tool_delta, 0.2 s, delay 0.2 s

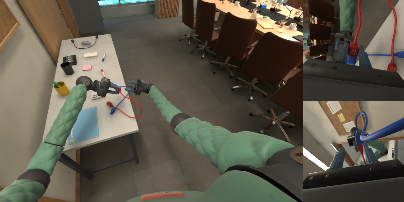R -167 683 719, -77 -52 -37, -41 85 -34, 50. L -220 653 642, 76 57 31, -47 81 -35, 27. Base. Camera 827, 0 76 65, 100 0 0

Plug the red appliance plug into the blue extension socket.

R494450477500500500500 L465516500458508498473 B500500500
